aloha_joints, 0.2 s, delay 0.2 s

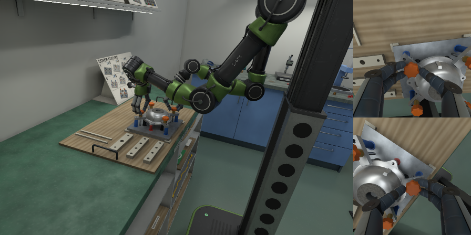R joints -19 -7 118 13 -73 162, 444 -72 113, -1 0 -100, -79 -61 1, 25, tips 0 -21 144, 12 21 146, -12 21 147. L joints -11 21 83 41 -101 98, 570 56 113, 0 0 -100, -20 -98 0, 25, tips 0 22 144, 12 -21 147, -12 -20 146. Torso joints 748. Base. Camera 142 983 560, 23 -88 -41, -94 -31 12
[-0.189, 0.364, 1.447, 0.711, -1.761, 1.711, 0.20, 0.000, 0.022, 0.144, 0.012, -0.021, 0.147, -0.012, -0.020, 0.146, -0.331, -0.123, 2.052, 0.219, -1.273, 2.820, 0.20, 0.000, -0.021, 0.144, 0.012, 0.021, 0.146, -0.012, 0.021, 0.147, 0.748, 0.000, 0.000, 0.000]

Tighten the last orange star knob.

[-0.221, 0.248, 1.615, 0.517, -1.390, 2.312, 0.22, 0.000, 0.023, 0.144, 0.012, -0.021, 0.145, -0.012, -0.020, 0.146, -0.230, -0.043, 1.969, 0.615, -1.581, 2.131, 0.22, 0.000, -0.023, 0.144, 0.012, 0.021, 0.146, -0.012, 0.021, 0.146, 0.748, 0.000, 0.000, 0.000]
